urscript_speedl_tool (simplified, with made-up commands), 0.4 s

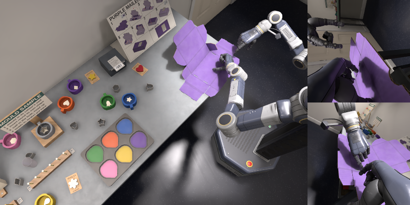R 544 1126 841, -13 98 -13, -91 -17 -38, 51, tips 15 2 124, 15 92 126, 6 44 74, -10 40 66, -22 39 60. L 397 1164 769, -59 69 42, -58 -1 -81, 50, tips 21 -3 125, 14 -92 125, 6 -43 75, -10 -41 66, -21 -39 60. Base. Camera 1183, 0 92 40, 100 -1 0

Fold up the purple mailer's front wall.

right: speedl(in_tool([0.000, 0.000, 0.000, 0.00, 0.00, 0.00]), a=5)
right: rq_move(120)
right: set_thumb([0.000, 0.000, 0.000])
right: set_index([0.000, 0.000, 0.000])
right: set_middle([0.000, 0.000, 0.000])
right: set_ring([0.000, 0.000, 0.000])
right: set_little([0.000, 0.000, 0.000])
left: speedl(in_tool([0.000, 0.000, 0.000, 0.00, 0.00, 0.00]), a=5)
left: rq_move(131)
left: set_thumb([-0.013, 0.004, 0.000])
left: set_index([0.003, 0.000, 0.000])
left: set_middle([0.000, 0.000, 0.000])
left: set_ring([0.000, 0.000, 0.000])
left: set_little([0.000, 0.000, 0.000])
set_base([0.000, 0.000, 0.000])
